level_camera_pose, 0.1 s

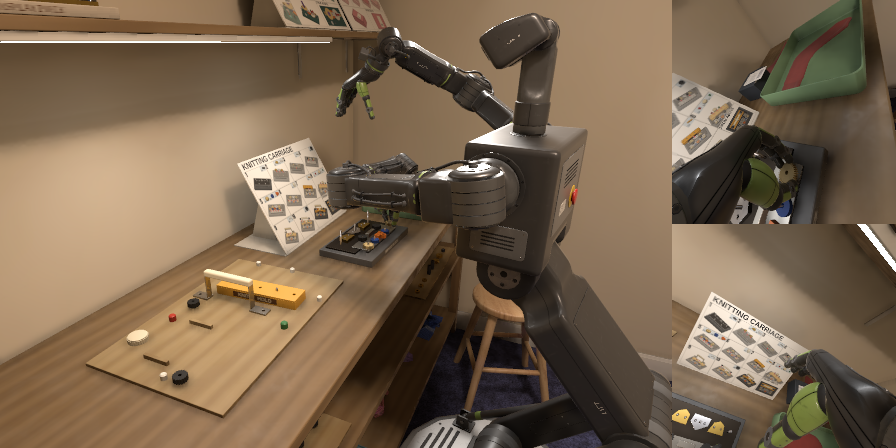R 54 190 1364, 0 100 0, -80 0 59, 96, tips 15 -12 123, 21 106 124, 4 106 125, -13 107 122, -28 104 102. L 167 512 1317, -1 100 0, 27 0 -96, 22, tips 16 -27 124, 24 -63 125, 6 -65 125, -10 -42 59, -21 -41 53. Base. Camera 574, -1 37 93, 100 1 0
R513547591500600500420500559096t500500500i500500500m500500500r500500500l500500500 L542628579499600500527500404022t500500500i500500500m500500500r500500500l500500500 B500500500

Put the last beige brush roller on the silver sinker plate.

L542629579499600500527500404007t500493498i499503500m500505498
